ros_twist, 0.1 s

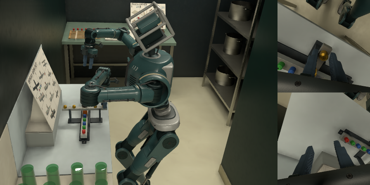R 382 -301 216, 12 11 -99, -68 73 0, 44. L 283 9 112, 0 0 -100, -30 96 0, 25. Base. Camera 311 1460 1043, -13 -86 -50, -99 12 6

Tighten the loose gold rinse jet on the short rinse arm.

right_twist: {linear: {x: 0.000, y: 0.000, z: 0.000}, angular: {x: 0.00, y: 0.00, z: 0.00}}
right_gripper: {position: 0.044}
left_twist: {linear: {x: 0.000, y: 0.000, z: 0.000}, angular: {x: 0.00, y: 0.00, z: -2.07}}
left_gripper: {position: 0.014}
cmd_vel: {linear: {x: 0.000, y: 0.000}, angular: {z: 0.00}}
